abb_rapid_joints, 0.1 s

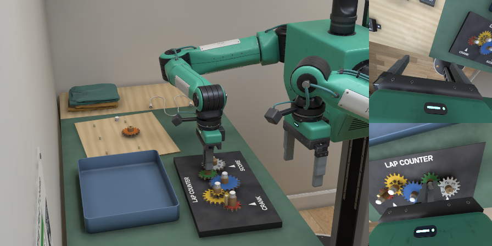R joints 81 16 -85 107 -99 94 -84, 482 28 869, 1 0 -100, -12 -99 0, 15. L joints 116 81 -92 121 106 -108 42, 419 426 1058, 0 0 -100, 0 -100 0, 110. Torso joints 554. Base. Camera 982 1292 1630, -29 -86 -42, -95 33 -1
T_ROB_R: MoveAbsJ [80.8,16.3,-85.4,106.6,-98.8,94.4,-83.7], vmax, fine, tool0;
T_ROB_R: g_MoveTo 14.9;
T_ROB_L: MoveAbsJ [115.9,81.4,-92.0,120.6,105.8,-108.1,41.7], vmax, fine, tool0;
T_ROB_L: g_MoveTo 110.0;
Set_torso [553.9];
Set_base [0.0,0.0,0.0];

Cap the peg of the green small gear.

T_ROB_R: MoveAbsJ [80.9,16.4,-85.2,106.8,-98.8,94.4,-83.7], vmax, fine, tool0;
T_ROB_R: g_MoveTo 0.0;
